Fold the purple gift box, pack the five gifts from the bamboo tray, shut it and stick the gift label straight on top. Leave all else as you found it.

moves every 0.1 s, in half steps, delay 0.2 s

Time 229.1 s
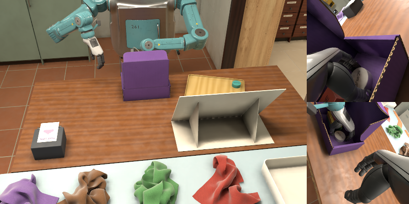C539 R425716599484597521559526423050t515514624i522579625m504579625e368699644 L477747587500600500535500594062t515491624i521415626m504414625e555701633

hold
hold
L500456500
L501412503
L509396509500496500500
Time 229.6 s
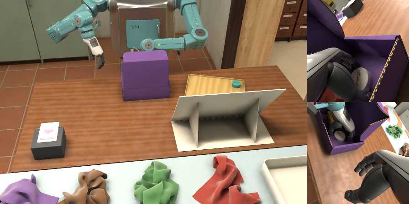C539 R425716599484597521559526423050t515514624i522579625m504579625e368699644 L477745587500600500535500594066t515494624i521413626m504413625e555700632

L521410520500492500500e516452491
L544442540500480500500e536468501
L567472562500470500500
L576488574500466500500
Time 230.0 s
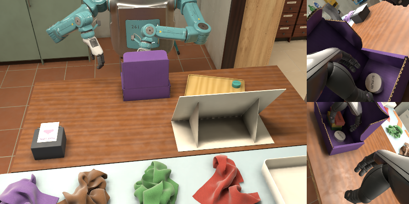C539 R425716599485597521559526423050t515514624i522579625m504579625e368699644 L481726591500600499528501596066t515494624i521413626m504413625e560691631

R500500500 L580492574498466499500
L586494563500472500500
L594496549501480498500e576498537
L603500534501488498500e588492551
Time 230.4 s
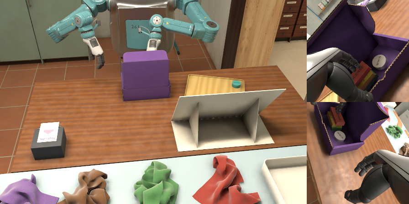C539 R425716599485597521559526423050t515514624i522579625m504579625e368699644 L498724606499600498506502600066t515494624i521413626m504413625e572692636

L608500520t500497500i500501500m500503500
L610502512t500496500i500504500m500504500
L608502507
L608502498503496499500t500496500i500501500m500501500
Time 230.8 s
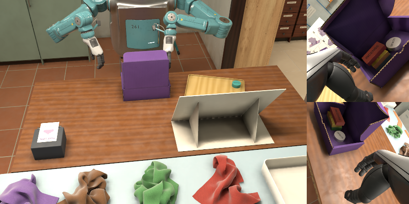C539 R425716599485597521559526423050t515514624i522579625m504579625e368699645 L520724611500600498501502600062t515492624i521414626m504415625e592691649

L607502488503494499500t501491500i500503500m500503500
L608502482501494498500t501500500i500501500m500501500
L607504479500494500500t500502500
L607502479500492500500m500499500
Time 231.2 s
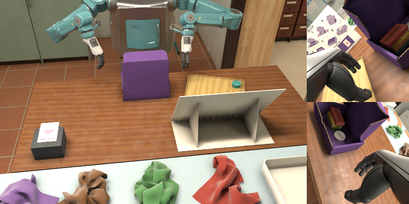C539 R425716599485597521559526423050t515514624i522579625m504579625e368699645 L542724609500600499498501600053t516485624i521417626m504418626e607687668

L606502478500492500500
L606502478500492500500
L607504479502492501500
L607504479501492498500
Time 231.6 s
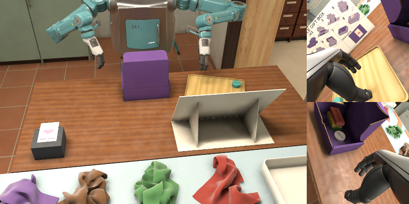C539 R425716599485597521559526423050t515514624i522579625m504579625e368699645 L565725604500600499492501600057t515489624i521417626m504417625e613683683

L606506478501494498500
L604514477500496500500
L603522479500496500500
L602532481
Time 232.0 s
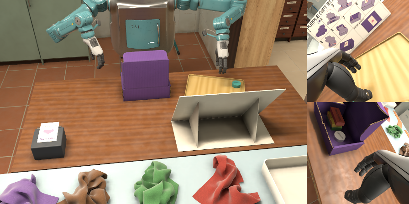C539 R425716599485597521559526423050t515514624i522579625m504579625e368699645 L587726600500600500488500599057t515489624i521417626m504417625e615681691

L594536483
L559526489
L521510495
hold
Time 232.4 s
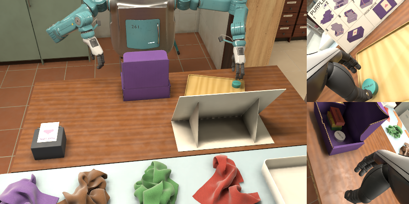C539 R425716599484597521559526423050t515514624i522579625m504579625e368699644 L605733596500600501487499599057t515489624i521417626m504417625e615681692

hold
L500500500
L500520500
L502552501
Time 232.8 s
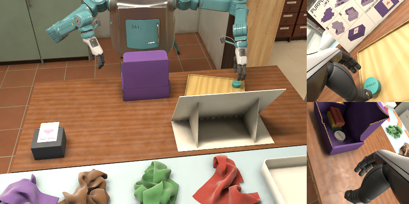C539 R425716599484597521559526423050t515514624i522579625m504579625e368699644 L605733596500600500487500599057t515489624i521417626m504417625e615681692

L504570502
L502564501
L499542502
L499520502
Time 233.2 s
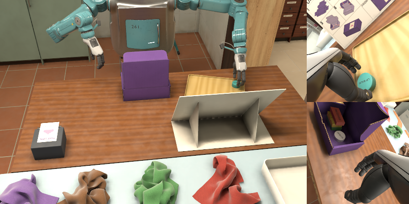C539 R425716599484597521559526423050t515514624i522579625m504579625e368699644 L606743596500600500487500599057t515489624i521417626m504417625e615683691

hold
hold
Lt500494500i500505500m500506500
Lt500489500i500511500m500511500
Lt500497500i500504500m500505500
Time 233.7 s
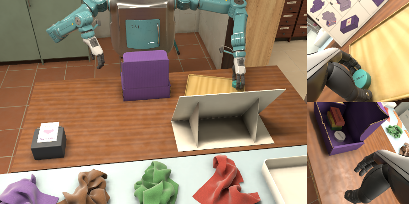C539 R425716599484597521559526423050t515514624i522579625m504579625e368699644 L606747597500600500487500599057t515489624i521417626m504417625e614684691

Lt500495499i500503499m500502499
Lt500489498i499506499m500503499
Lt501483497i499511498m500506499
hold
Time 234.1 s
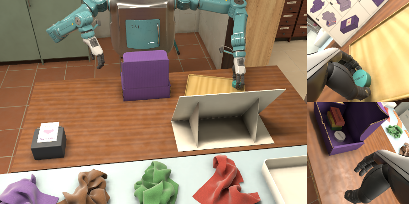C539 R425716599484597521559526423050t515514624i522579625m504579625e368699644 L605747597500600500487500599042t515482624i521425625m504424625e614684691

Lt501485497i500510498m500506498
L501488498
L500466500
L500448500m500506499
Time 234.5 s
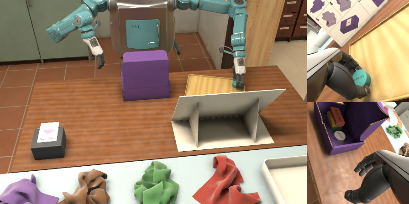C539 R425716599484597521559526423050t515514624i522579625m504579625e368699644 L605747597500600500487500599038t515479624i521426625m504426625e614684691

L500442500
L500454500
hold
hold
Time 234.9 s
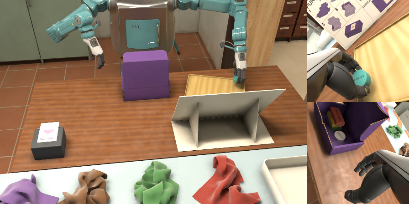C539 R425716599484597521559526423050t515514624i522579625m504579625e368699644 L606737597500600500487500599038t515479624i521427625m504426625e615682692

L500500500
hold
L493496501
L462478507
L429458513
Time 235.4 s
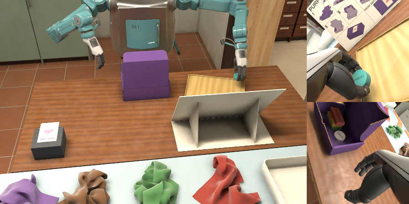C539 R425716599484597521559526423050t515514624i522579625m504579625e368699644 L605735597500600500487500599038t515479624i521427625m504426625e615682692

L408450518
L403458519
L398474519500504500500
L395486520500506500500
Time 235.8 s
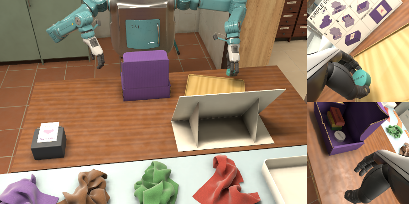C539 R425716599484597521559526423050t515514624i522579625m504579625e368699644 L591727600500600500487500599038t515479624i521427625m504426625e615681691

L393494521499508502500
L393498521499508502500
L394500522500508500500
L395498520500506500500e477520435
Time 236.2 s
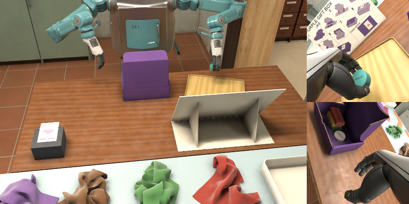C539 R425716599484597521559526423050t515514624i522579625m504579625e368699644 L569724604500600499491501600038t515479624i521427625m504426625e613684684

L393498521500506500500
L393498521500508500500
L392500518500508500500
L394500515500506500500
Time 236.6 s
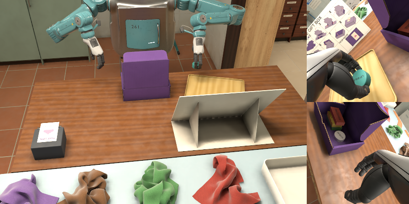C539 R425716599484597521559526423050t515514624i522579625m504579625e368699644 L546724608501600498496502600038t515479624i521427625m504426625e606690669

L391500507502506501500
L391498499e415516410
L391498490e408510415
L392500484e404506425
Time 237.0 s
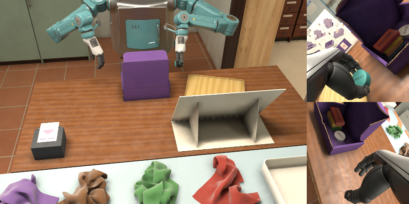C539 R425716599484597521559526423050t515514624i522579625m504579625e368699644 L524724611500600499500501600038t515479624i521427625m504426625e591695650

L395502474500506500500
L400502466500512500500
L406506451499522502500
L414508437499532502500
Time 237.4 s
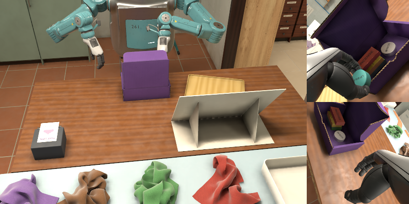C539 R425716599484597521559526423050t515514624i522579625m504579625e368699644 L501724607500600499503501600038t515479624i521427625m504426625e571696636

L418508430500536500500
L423514433500536500500
L441540445501528503500
L467568461499516502500e480524503
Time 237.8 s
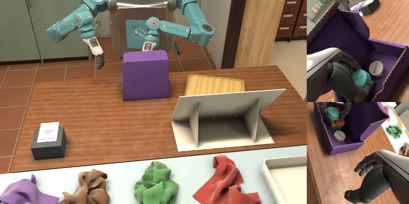C539 R425716599484597521559526423050t515514624i522579625m504579625e368698644 L483726594501600500524500597038t515479624i521427625m504426625e557695631

L487578477499508502500
L499566490
L502538496
L503514499t500489498i499507499m501505499
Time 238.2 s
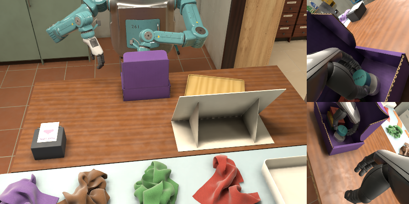C539 R425716599484597521559526423050t515514624i522579625m504579625e368698645 L476739587501600501535499594038t515479624i521427625m504426625e554701632

Lt500496500i500502500m500502500
Lt500501500i500499500m500499500
Lt500501500i500499500m500499500
Lt500501500i500498500m500498500
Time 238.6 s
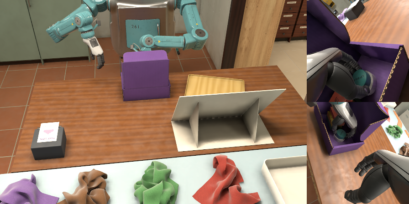C539 R425716599484597521559526423050t515514624i522579625m504579625e368698645 L476742587500600500535500594040t515480624i521426625m504425625e555702633

Lt500502500i500498500m500497500
Lt500506500i500494500m500494500
Lt500507500i500494500
hold
hold
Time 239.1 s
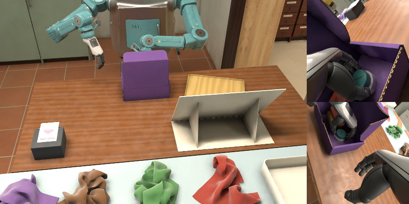C539 R425716599484597521559526423050t515514624i522579625m504579625e368698645 L477742587500600500535500594049t515485624i521421625m504420625e555702633

hold
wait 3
R501496489487504495500t500505500i500494500m500495500 L500456500
R503494479474510490500t500511500i500489500m500489500 L503416504500498500500
R502492476468512487500t500512500i500488500m500488500 L520414527498494499500
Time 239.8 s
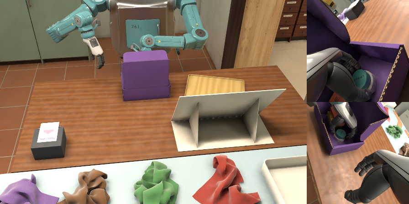C539 R425716598486597518558523422048t515515624i522578625m504578625e368699645 L477739587500600500535500594055t515488624i521418625m504418625e555700632

R502492476468512487500t500503500i499498500m500499500 L543442551498490499500e542474503
R505492475468512487500t501512497i499492498m500496499 L561468568499486502500
R505492475468512487500t500502500i500498500m500497500 L570482575500484500500
R502494476467512486500t500506499i500494499m500496499 L582490568501488498500
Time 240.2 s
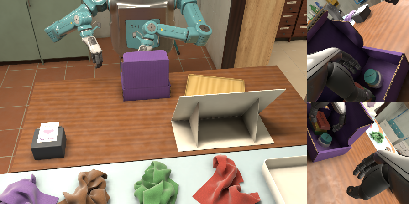C539 R426714592495600496552499414029t515525624i521569625m504570625e364701651 L484725596499600499529501596056t515489624i521418625m504418625e562695633

R502494476467512486500t501515496i500489497m500494498 L592492553504494497500
R505494475468512487500t500500501i500499500m500499500 L601496533508500498500
R505494475468512487500t501506499i500497500m500497500 L608498516511506497500e598484558
R505494475468512487500t499490502i500508502m500503501 L610498508511508497500e593478567
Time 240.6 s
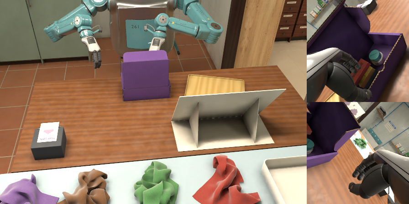C539 R427713586503596473543474413009t516537622i521559623m504564624e361704657 L503723607500600500524500597056t515489624i521418625m504418625e579695640

R504496477468512487500t499493501i500505501m500502501 L607488504511504497500e583476569
R505496475468512487500 L591464493508496498500e559468551
R503496474468512487500t500497501 L573438479505488498500
R503496474467512486500 L550418468503480499500
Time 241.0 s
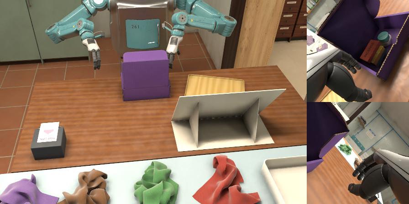C539 R428711580508588454534454418021t515529624i521565625m504566625e361708661 L522721608502600507527493596056t515489624i521418625m504418625e593692651

R505498475467514486500 L532406463503476499500
R506498473468514487500 L523402458501474498500
R504496472468512487500 L518402455500474500500t500502500i500498500m500498500
R506498473468512487500 L496412452498474499500i500497500m500497500e460438460
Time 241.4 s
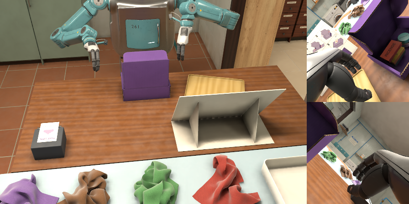C539 R429710573511572432519431430024t515527624i521566625m504566625e367721666 L533701600501600509510491599056t515489624i521418625m504418625e595681651

R505506475468512487500 L468426450498476499500t500502500e450426459
R502524480475510491500 L436456451496484498500e439432457
R501540489487506495500 L410482455494490499500e427452455
R502532496494502499500 L400500459494492499500
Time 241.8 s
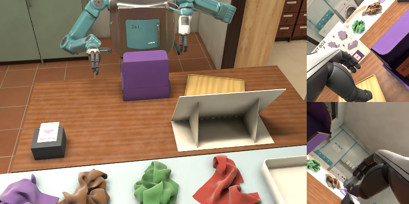C539 R430711568511555417508417445024t515527624i521566625m504566625e378734670 L527686590500600508495492600060t515490624i521415625m504415625e584667642

L397502459493494501500
L398504462493496501500
L398504462493496501500
L399504460494496499500
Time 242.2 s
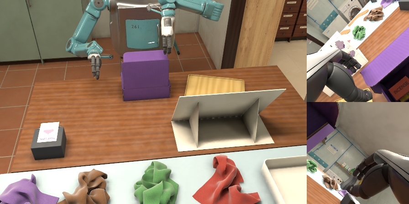C539 R430715567510553416507415447024t515527624i521566625m504566625e381737673 L506686582500600505490495599060t515491624i521415625m504415625e566663633

L404504463494496499500
L439504478
L477502492
hold
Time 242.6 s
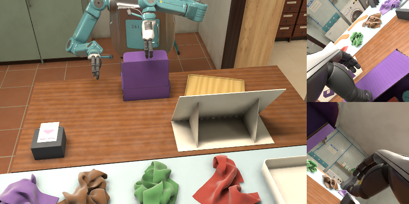C539 R430715567510553416507415447024t515527624i521566625m504566625e381737673 L487687575501600502487498599060t515491624i521415625m504415625e547661629

R500500500
hold
hold
L500524500502500501500t500497500i500503500m500503500e509508500
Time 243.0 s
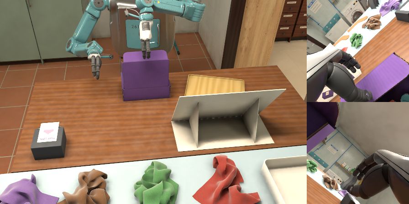C539 R430715567510553416507415447024t515527624i521566625m504566625e381737673 L487687575500600501487499599060t515491624i521415625m504415625e547661629

L500546500t500496500m500501500
L501552503504500500500t501491500i500506500m500503500
L499544506t500496500i500504500m500504500
L499532515t500497500i500504500m500505500
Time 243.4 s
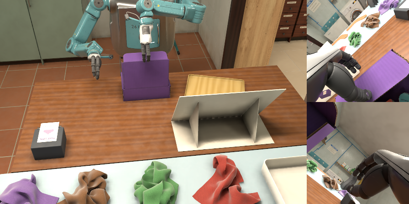C539 R430715567510553416507415447024t515527624i521566625m504566625e381737673 L487694575500600503487497599055t515487624i521419625m504417625e548665628

L496524523497500501500t500497500m500502500
L495524534494500499500t501492499i500506499m500502499
L495530543489500499500t501486498i499509499m500504499
L495536547485500499500t501489498
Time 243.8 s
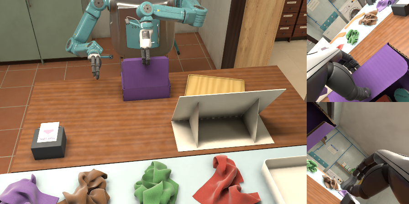C539 R430715567510553416507415447024t515527624i521566625m504566625e381737673 L486700579500600501487499599045t515482624i521423625m504421625e551668628

L495540547483500498500t500498500i500503500m500501500
L494544545481500497500t500504500i500499500m500498500e509516500
L495548543478500495500t500503501i501499500m500499500
L497550539475500495500t500503500i500499500m500499500
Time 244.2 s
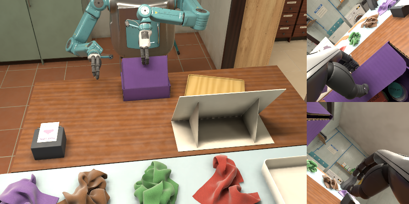C539 R430715567510553416507415447024t515527624i521566625m504566625e381737673 L485707588501599488487512598038t516477624i521426625m504424625e554673628

L496554537475500495500
L496558532475500495500t500501500i500499500m500499500
L496558528477500496500t499502500i500498500m500498500
L497552521483500498500m500497500
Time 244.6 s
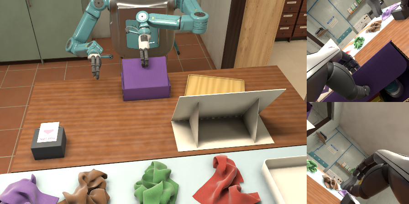C539 R430715567510553416507415447024t515527624i521566625m504566625e381737673 L485717595504595470488531594043t516481624i521423625m504422625e553678628

L497544514489500499500t499502500i500498500m500496500
L499526511506500501500t500509500i500492500m500491500e497508501
L498512508524500502500t500510500i500491500m500490500
L499502506532500504500t500510500i500491500m500494500
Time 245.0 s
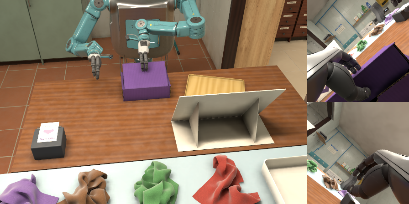C539 R430715567510553416507415447024t515527624i521566625m504566625e381737673 L484725599504593463488537592053t515486624i521419625m504417625e551683628

L499502511530500503500t500503500m500500501
L500510512520500502500
L499520513511500501500i500500501m501505501
L498522512511500501500t500499500i500503500m501506500
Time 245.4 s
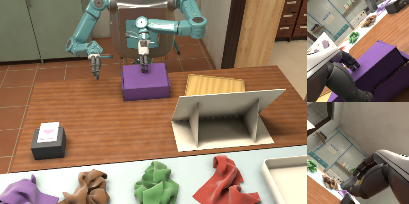C539 R430715567510553416507415447024t515527624i521566625m504566625e381737673 L484726602502598481488519597069t515494624i521410625m504409625e552683628

L497520510517500502500m501506500
L499516506523500504500i500503500m500505499
L499514506525500505500m500504500
L500510504517500502500
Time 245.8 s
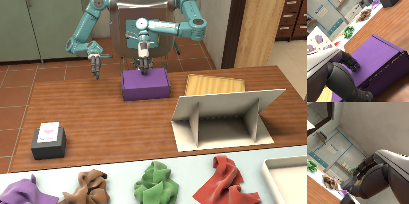C539 R430715567510553416507415447024t515527624i521566625m504566625e381737673 L483730604501600492487508599065t515493624i521413625m505413625e553686629

hold
Li500501500
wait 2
L500496500t500503500i500496500m499497500e501490498
L502482501t500496500i500503500m499504500
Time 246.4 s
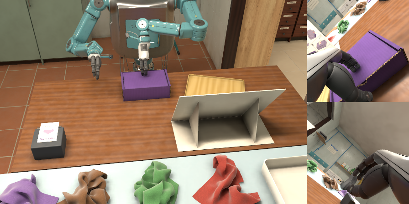C539 R430715567510553416507415447024t515527624i521566625m504566625e381737673 L483731605500600499487501599064t515493624i521414625m505414625e553687629

L511452497500506500500t500490500i500509500m500509500
L524430493500514500500t500487500i500512500m500512500
L542444489497524501500t500488500i500512500m500512500
L559474484497532501500t500490500i500512500m500512500
